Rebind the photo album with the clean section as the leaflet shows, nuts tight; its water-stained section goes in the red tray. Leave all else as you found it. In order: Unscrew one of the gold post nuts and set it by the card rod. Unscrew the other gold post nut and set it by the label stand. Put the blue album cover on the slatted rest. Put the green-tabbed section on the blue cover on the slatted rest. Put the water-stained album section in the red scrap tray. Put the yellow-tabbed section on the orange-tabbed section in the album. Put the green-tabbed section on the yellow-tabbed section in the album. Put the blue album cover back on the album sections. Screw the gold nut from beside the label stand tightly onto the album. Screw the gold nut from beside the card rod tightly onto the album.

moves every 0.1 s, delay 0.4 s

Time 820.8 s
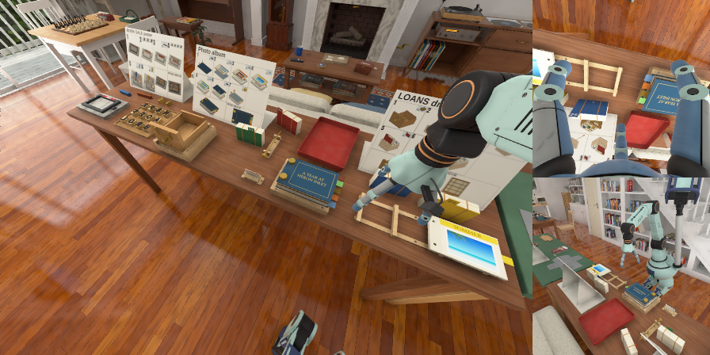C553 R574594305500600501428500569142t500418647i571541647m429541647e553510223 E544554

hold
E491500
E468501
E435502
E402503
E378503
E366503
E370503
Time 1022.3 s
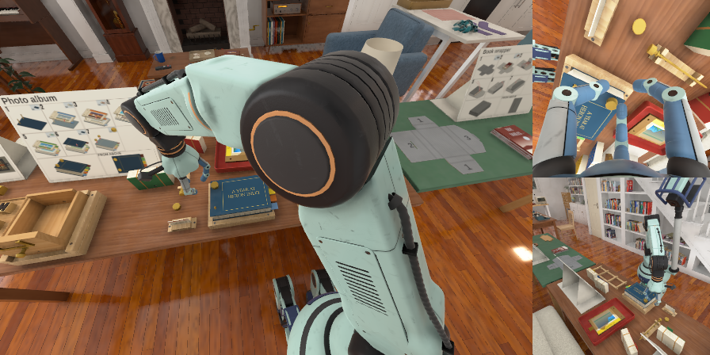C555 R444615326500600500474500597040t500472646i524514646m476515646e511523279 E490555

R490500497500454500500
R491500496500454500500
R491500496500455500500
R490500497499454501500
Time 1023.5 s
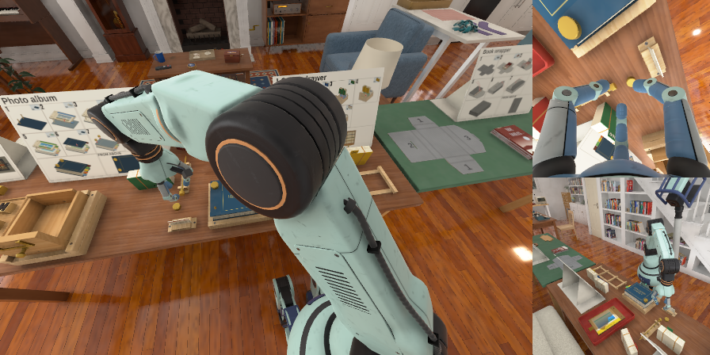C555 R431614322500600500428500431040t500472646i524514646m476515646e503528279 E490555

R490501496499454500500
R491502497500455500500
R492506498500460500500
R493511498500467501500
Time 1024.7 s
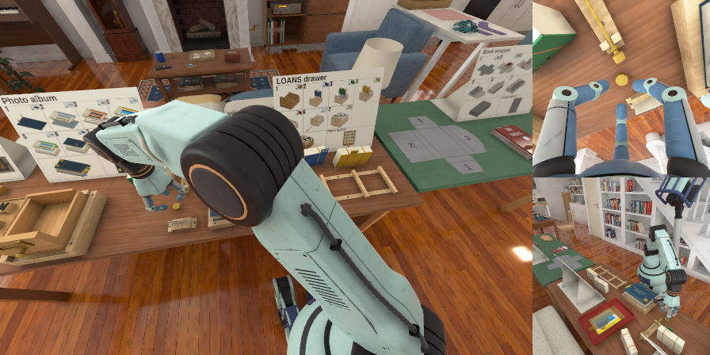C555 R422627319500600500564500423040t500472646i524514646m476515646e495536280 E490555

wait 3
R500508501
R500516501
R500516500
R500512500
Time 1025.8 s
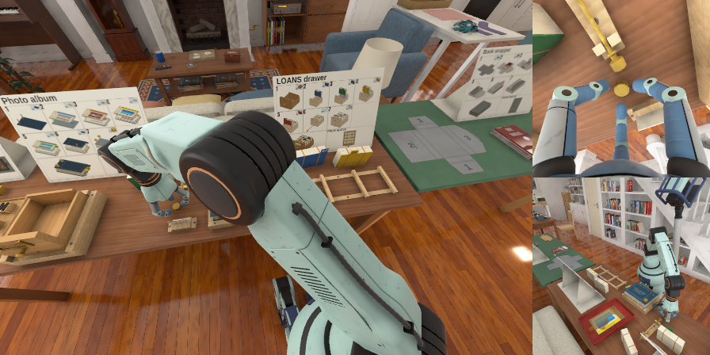C555 R422635318500600500564500423040t500472646i524514646m476515646e493539281 E490555

R500501500m499499500
Rt500504500i496498500m503497500
hold
hold
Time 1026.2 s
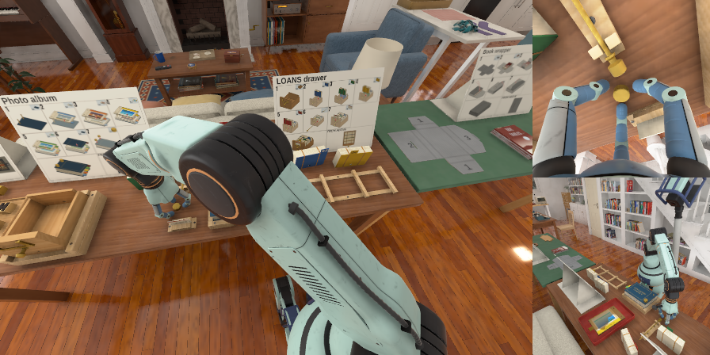C555 R422638319500600500564500423040t500472646i524514646m476515646e492540282 E490555

Rt500504500i496498500m503498500
Ri496498500m503498500
Rt500504500i496498500m503498500
Rt500504500i496498500m503498500
Ri496498500m503498500
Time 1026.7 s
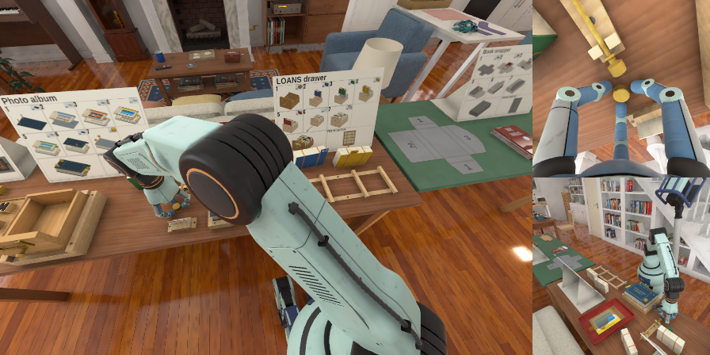C555 R422638319500600500564500423033t500476646i521512646m479512646e492540282 E490555

Rt500504500i496498500m504498500
Rt500504500i499499500m500501500
Rt500502499i497498498m503499498
Rt500505497i491495495m509495496
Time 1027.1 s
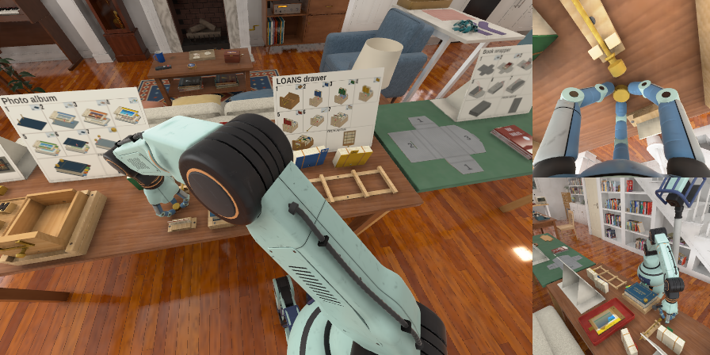C555 R422638319500600500564500423024t500481646i517510646m482510646e492540282 E490555

Rt500509495i486492492m514492493
hold
Ri488493494
hold
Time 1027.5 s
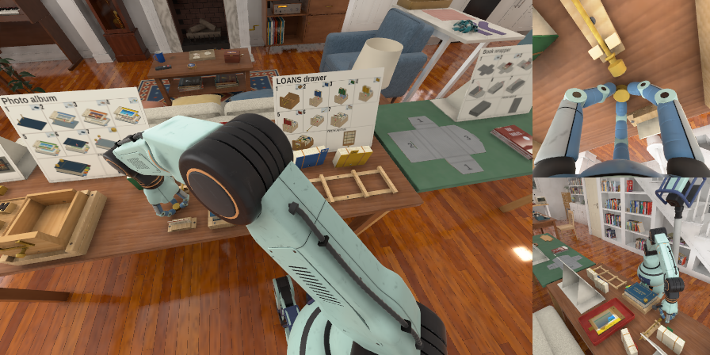C555 R422638319500600500564500423022t500482646i516510646m483510646e492540282 E490555

hold
R500488500
R500476500
R500468500
R500465500
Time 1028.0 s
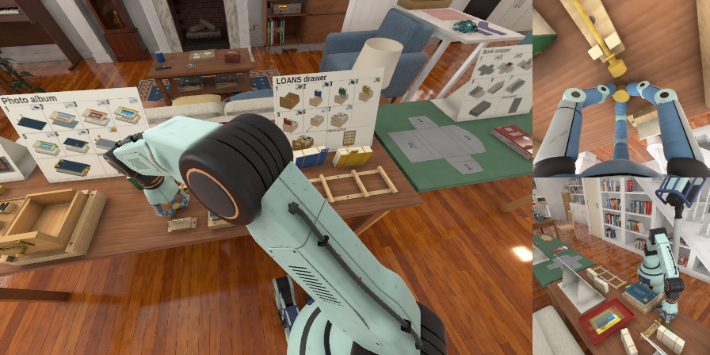C555 R422638319500600500564500423019t500483645i515509645m484509646e492540282 E490555

R501466500
R504467499
R514471497
R524476494
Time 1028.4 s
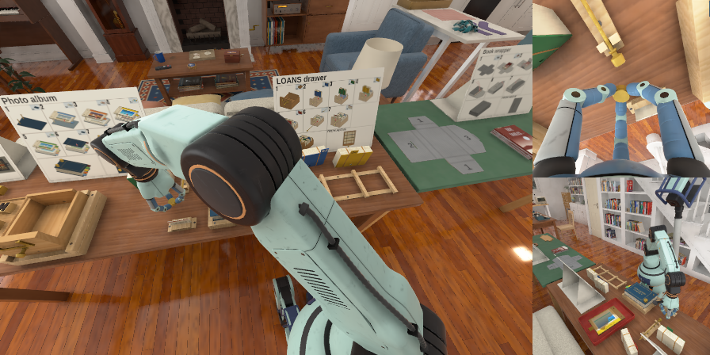C555 R422628319500600500564500423019t500483645i515509645m484509646e494537280 E490555

R533485493500499500500
R540494492
R543499491499498499500
R543500490
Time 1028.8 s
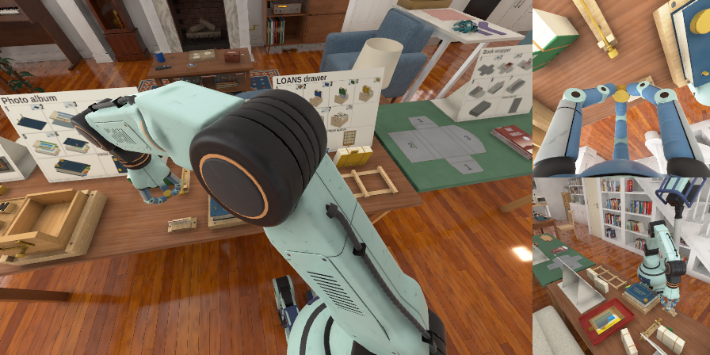C555 R427614318500600500564500423019t500483645i515509645m484509646e499531278 E490555

R542499491500498500500
R541500491
R532503493
R520506496
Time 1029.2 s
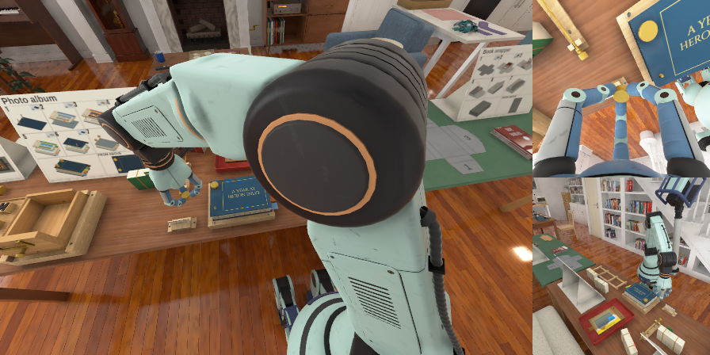C555 R443612314500600500566500425019t500483645i515509645m484509646e512520274 E490555

R509505498499499499500
hold
R500500500500500499500
hold
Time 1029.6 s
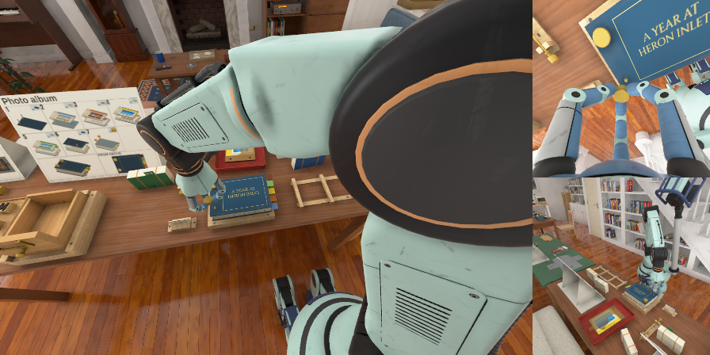C555 R459613311499600500567501426019t500483645i515509645m484509646e525512269 E490555

hold
hold
hold
R500509501
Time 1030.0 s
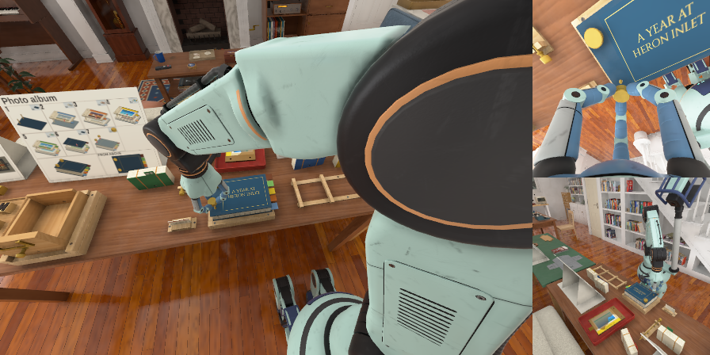C555 R460614310500600500567500426019t500483645i515509645m484509646e526512269 E490555

R499517501
R499516501
R500512500
R500509500
R500506500
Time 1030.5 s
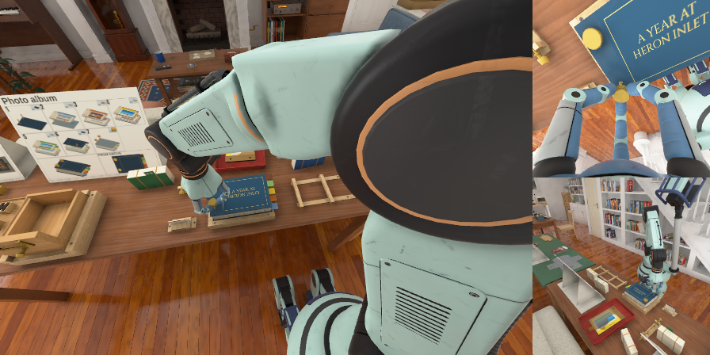C555 R460616311500600500567500426019t500483645i515509645m484509646e525512269 E490555

R500503500
hold
hold
R500501500500524500500
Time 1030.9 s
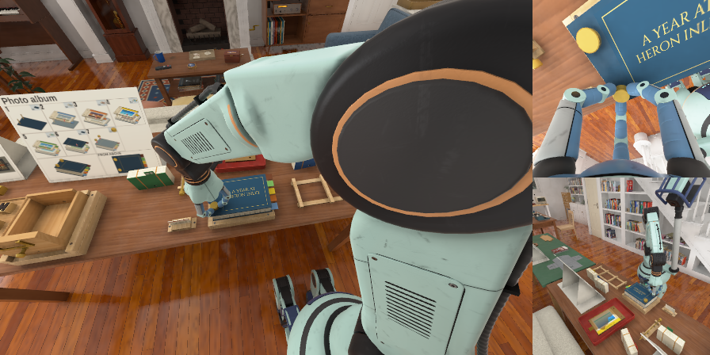C555 R460621311500600500567500426019t500483645i515509645m484509646e523514271 E490555

R500501500501548500500
R500501500501557500500
R500500500500559500500
R501500500500558500500
R500501500500558500500
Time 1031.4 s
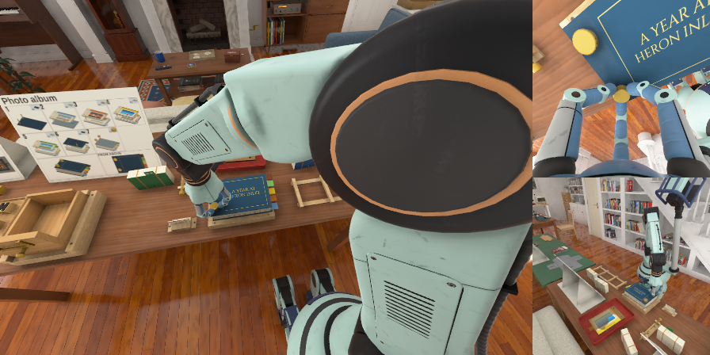C555 R460622311500600500556500417019t500483645i515508646m484509645e523514271 E490555

R500501500500557500500
R500500500500558499500
R500500500500558499500
R500500500500558500500
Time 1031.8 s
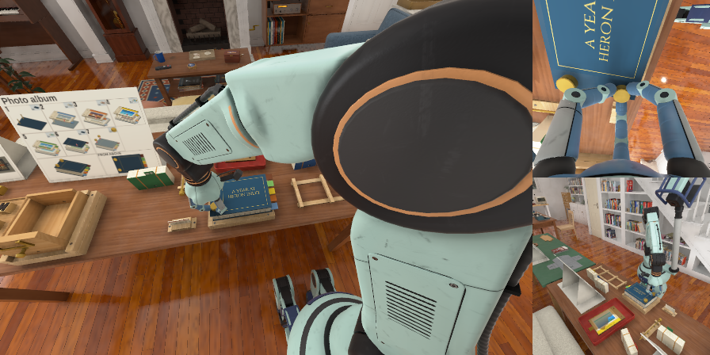C555 R460622311500600500473500404019t500483645i515508646m485509645e523514271 E490555

R500500500501559500500i486495494m511493495
R500500500500559500500
R500500500500558500500
R499500500500558500500
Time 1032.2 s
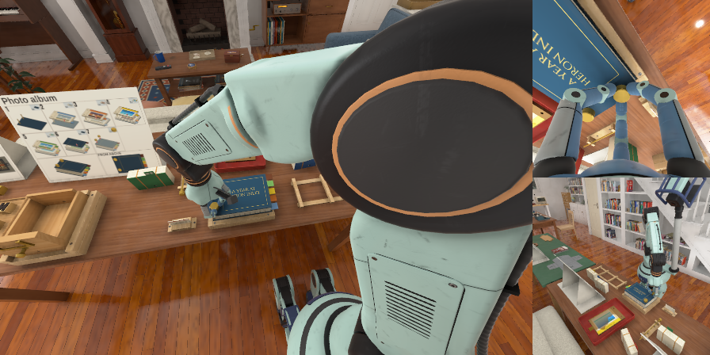C555 R460622311500600500409500458019t500483645i516508646m485509645e523514271 E490555

R499500500500558500500
R500500500500559500500
R500500501501558500500
R500500501501558500500
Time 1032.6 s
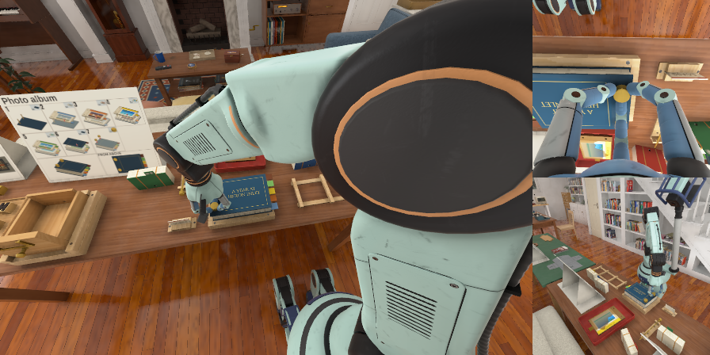C555 R460622310500600500410500543019t500483645i515509646m485509646e523514271 E490555

R500500500500558500500
R500500501500557500500
R500500501500558500500
R499500500500559500500
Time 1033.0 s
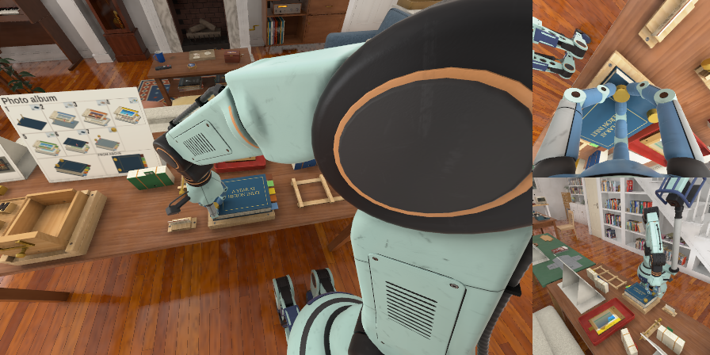C555 R460622310500600500475500597019t500483645i515509646m484508646e523514271 E490555

R500500500500558500500
R500500501501559499500i488494494m512495494
R500500501501559499500
R500500500500553500500
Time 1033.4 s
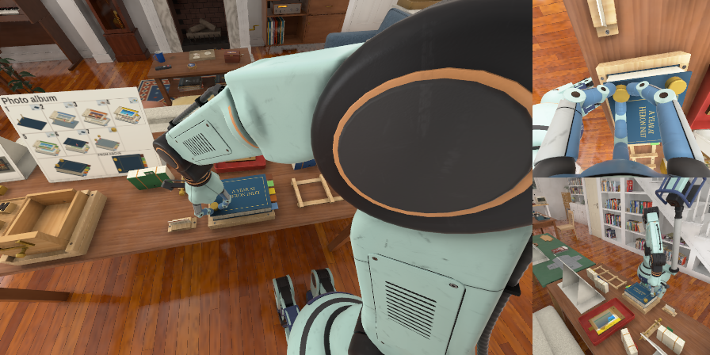C555 R460622311500600500558500582019t500483646i515509646m484508646e523514271 E490555

R500500500500533500500
R500500501500512500500
hold
R500500500
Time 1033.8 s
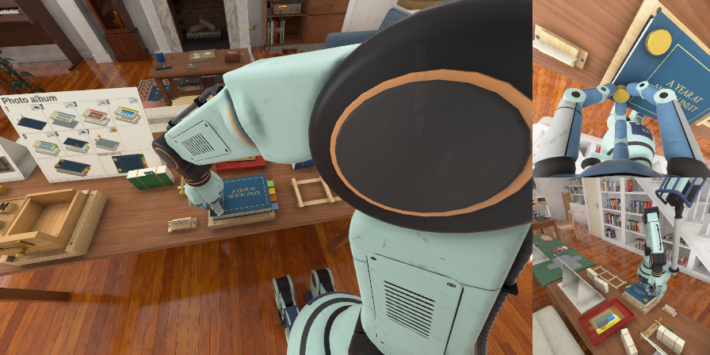C555 R460622311500600500600500507019t500483645i515509646m484509646e523514271 E490555

Rt500506497i491495495m509495495
Rt500502499i497498499m503498499
Rt500499500i501501500m499501500
Rt500497500i503502500m497502500
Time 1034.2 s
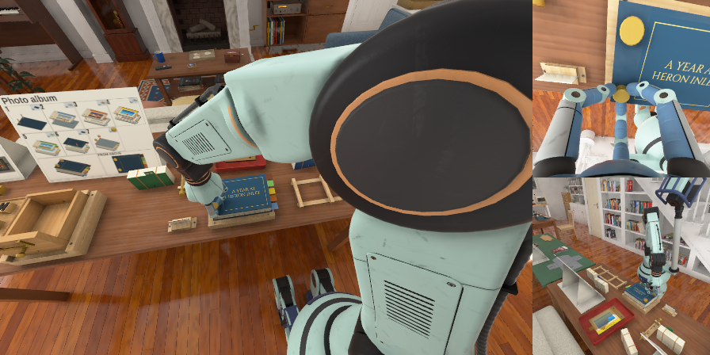C555 R460622311500600500598500478019t500483645i515509646m484509646e523514271 E490555

Rt500496500m497502500
hold
Ri503501500
Rt500499500
R500500500500497500500t500498501
R500500500500476500500i501501501m499501501
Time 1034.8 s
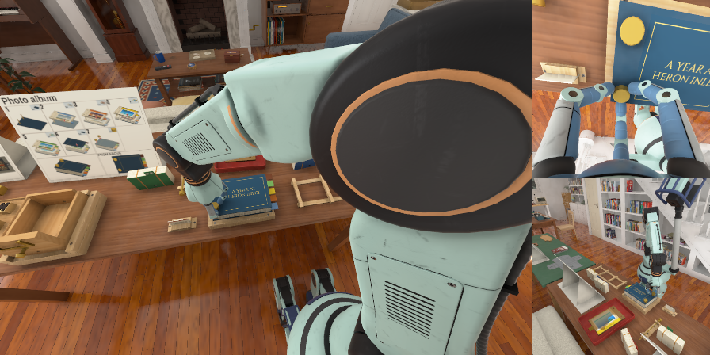C555 R460622311500600500598500478026t500479646i518510646m481510646e523514271 E490555

R500500500500454500500
R500500500500445500500i501501500
R500500500500443500500
R500500500499441500500
R501500500499441500500
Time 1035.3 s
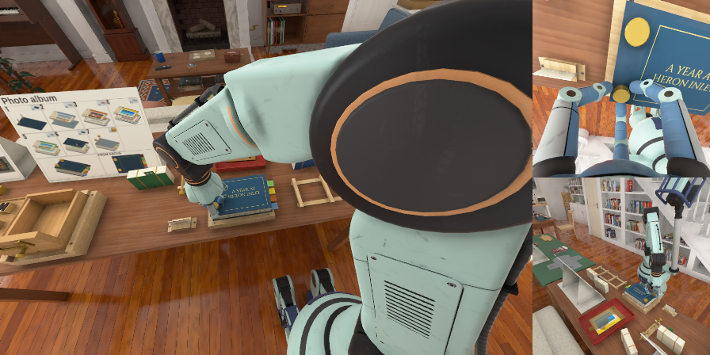C555 R460622311500600500600500493030t500477646i520511646m480511646e523514271 E490555

R501500500499441501500
R500500500500442501500
R500500500500443500500
R500500500500442500500
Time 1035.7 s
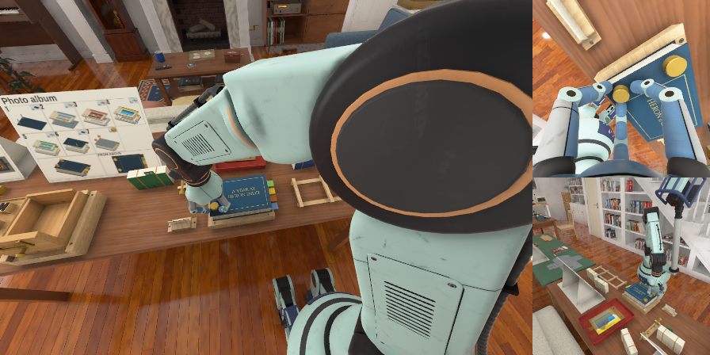C555 R460622311500600500571500570032t500477646i521512646m479512647e523514271 E490555

R500500500499442500500
R500499500499442500500
R500500500500442500500
R500500500500441500500
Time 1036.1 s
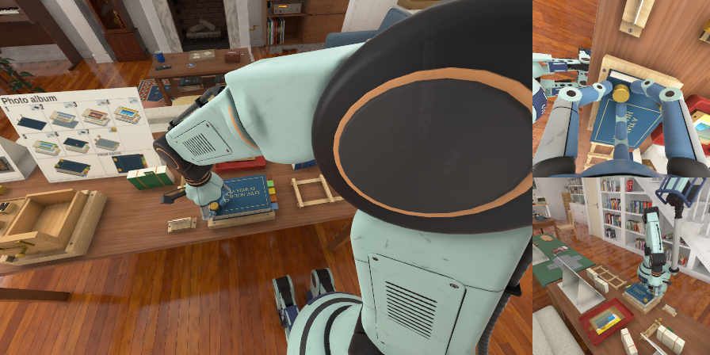C555 R460622311500600500492500600032t500476646i521512646m479512647e523514271 E490555

R500500500499442500500
R500500500499442500500
R500500500500443500500
R499500500500442500500
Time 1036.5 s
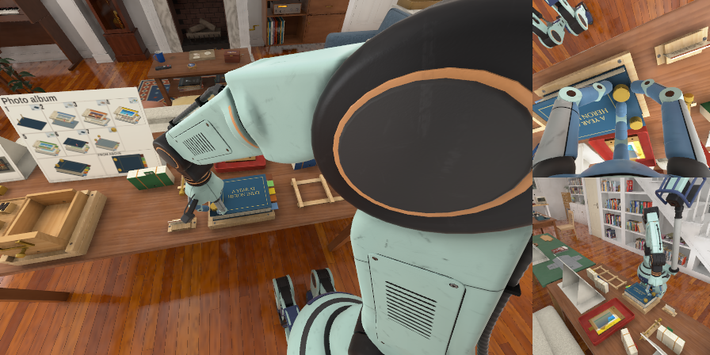C555 R460622311500600500418500558032t500476646i521512646m479512647e523514271 E490555

R499500500500443500500
R500500500500442500500
R501500500499442500500
R500500500499441500500
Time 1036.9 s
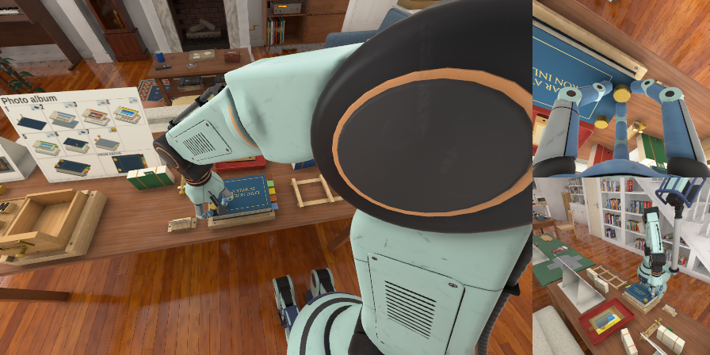C555 R460622310500600500403500474032t500476646i521512646m479512647e523514271 E490555

R500500500500442501500
R500500500500442501500
R500500500500441500500
R500500500500446500500t500505500i496498500m505497499
